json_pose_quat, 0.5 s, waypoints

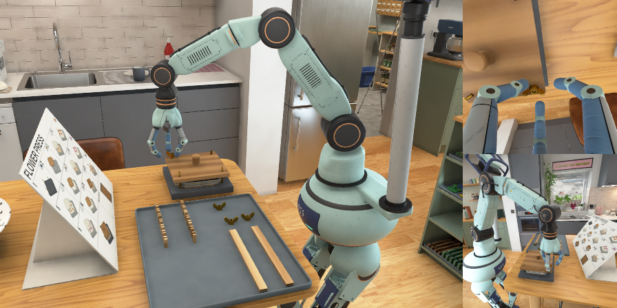R 502 -161 1041, 0 0 -100, 78 -62 0, 46, tips 0 -30 146, 29 18 146, -25 15 147. Base. Camera 654 996 1545, -28 -87 -40, -96 29 2
{"arm": {"position": [0.502, -0.161, 1.041], "rotation": [0.001, -0.901, -0.434, 0.000], "gripper": 0.046, "thumb": [0.000, -0.030, 0.146], "index": [0.029, 0.018, 0.146], "middle": [-0.025, 0.015, 0.147]}, "base": [0.000, 0.000, 0.000]}

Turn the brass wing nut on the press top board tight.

{"arm": {"position": [0.532, -0.191, 1.040], "rotation": [0.001, -0.901, -0.435, 0.001], "gripper": 0.043, "index": [0.025, 0.015, 0.147], "middle": [-0.026, 0.015, 0.147]}}
